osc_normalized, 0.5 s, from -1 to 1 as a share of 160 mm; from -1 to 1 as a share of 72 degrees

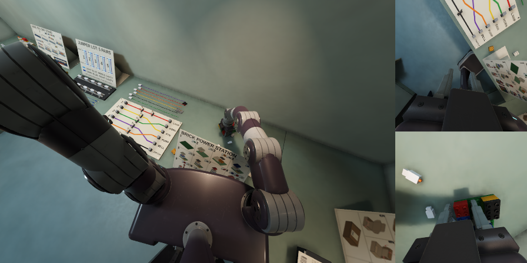R 551 -72 24, 0 -1 -100, 85 53 0, 46. L 194 424 400, 0 0 -100, 50 -87 0, 38. Base. Head 12 60. Camera 7 15 927, 49 10 -87, 21 -98 0

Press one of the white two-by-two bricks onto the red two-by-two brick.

[-0.010, 0.006, 0.127, -0.002, 0.002, 0.007, 0.01, 0.000, 0.000, 0.000, 0.000, 0.000, 0.000, 0.18, 0.000, 0.000, 0.000, 0.000, 0.000]
